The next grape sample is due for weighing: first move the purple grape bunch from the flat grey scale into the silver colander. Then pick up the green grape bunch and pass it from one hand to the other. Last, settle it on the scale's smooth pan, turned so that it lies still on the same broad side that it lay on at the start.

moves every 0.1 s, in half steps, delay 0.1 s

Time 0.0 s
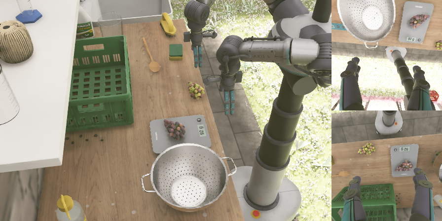C546 R520684494500600500512500401083t500450596i508549597m492549597e559622530 L538675428500600500488500599083t500550596i508451597m492451597e589622408

hold
R499500506499504498500 L495504507500506503500
R502502514497510497500 L487510516500514503500
R502502524498516494500 L478514526499522506500
R502502530498520494500 L470520536499528508500
R501504536496524493500 L465524539501532510500
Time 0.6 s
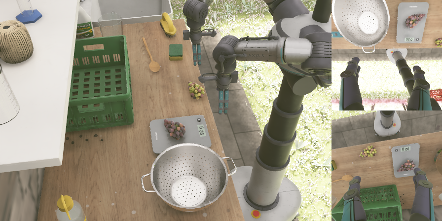C546 R521685498503600498504498400083t500450596i508549597m492549597e558622532 L534677432497600500500500600083t500550596i508451597m492451597e586622410

R501504538498526491500 L465526542501534510500
R502504540497528490500 L465526542499536511500
R502504540495530491500 L462524542499536511500
R502504540495530491500 L462524542501536510500
R501504541497528490500 L463526544502536512500e466524515
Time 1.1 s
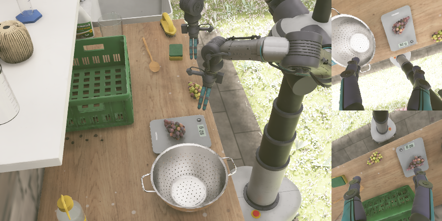C546 R521686508510599493478495403083t500450596i508549597m492549597e559621539 L524684443487599502532502595083t500550596i508451597m492451597e577625416

R502506543497528490500 L465526542500536513500e467526517
R502506540496528493500 L464526541499536511500
R502504540496528493500 L464526541499536511500
R501504541497528490500 L463526544501536510500
R502504540497528490500 L464524541501536510500
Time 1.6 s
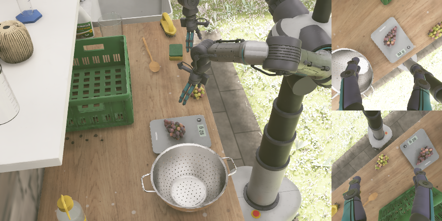C546 R521688519515598486453495412083t500450596i508549597m492549597e559622547 L514691454479597507561507579083t500550596i508451597m492451597e568631421

R501504536496526493500 L467524538499534511500
R502502530498520494500 L471520534501528510500
R502502524498516494500 L476516528501524507500
R501502517499512496500 L483510517499516506500
L492506506
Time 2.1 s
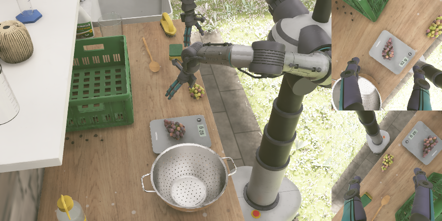C546 R522689527519596480436496423083t500450596i508549597m492549597e560623553 L505697463474596514579513559083t500550596i508451597m492451597e561638428

hold
hold
hold
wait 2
R500508500e500508503 L501506502e499512496
R500522500e500522503 L501520502e499526496
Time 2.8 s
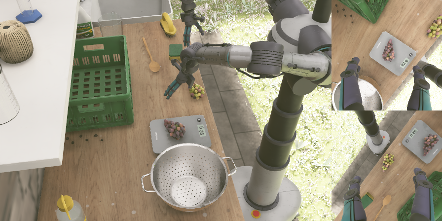C546 R521689528519596480435497424083t500450596i508549597m492549597e560623554 L505697464473595514580514559083t500550596i508451597m492451597e560639429

R501536502e501536502 L500536500e500536500
R503546500e500544500 L500546500e498544501
R502552499e497546500 L500552500e498548501
R500546500e497544500 L502546499e500544500
R500544500e498542501 L500544500e500542500
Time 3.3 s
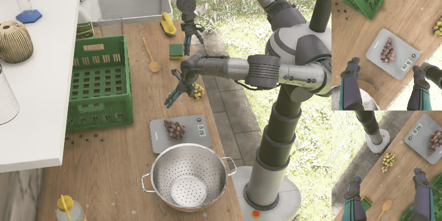C546 R522700528519596480435497424083t500450596i508549597m492549597e560633554 L505709464474595514580514559083t500550596i508451597m492451597e560649428

R500538500e501540502 L501538502e500540500
R500540500e500540500 L501540502e500540500
R500540500e500540500 L502540499e500540500
R502538499e503538500 L502536499e500540500
R502538499e503540500 L500538500e500542500
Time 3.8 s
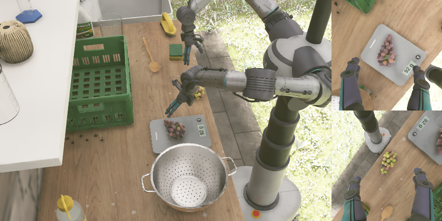C546 R521712528519596480435497424083t500450596i508549597m492549597e560644554 L505720464474595514580514559083t500550596i508451597m492451597e560660428

R501540502e500542500 L500542500e500542500
R501536502e503540500 L500536500e500540500
R500522500e506532501 L500522500e503530500
Re503514500
hold
